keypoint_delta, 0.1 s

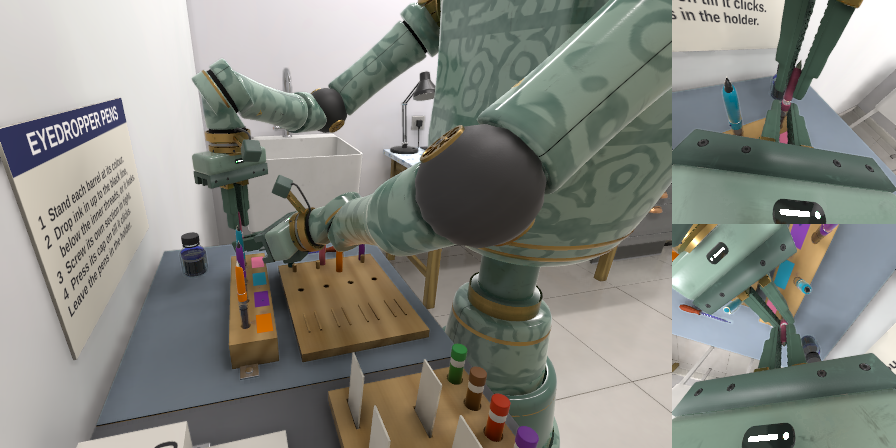R -169 241 589, 1 100 -1, -65 0 -76, 9. L -163 285 587, -87 34 35, 37 0 93, 11. Base. Camera 367, 0 39 92, 100 0 0

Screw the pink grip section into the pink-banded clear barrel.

R498501501500500487500501517 L498503500496500489504500509 B500500500
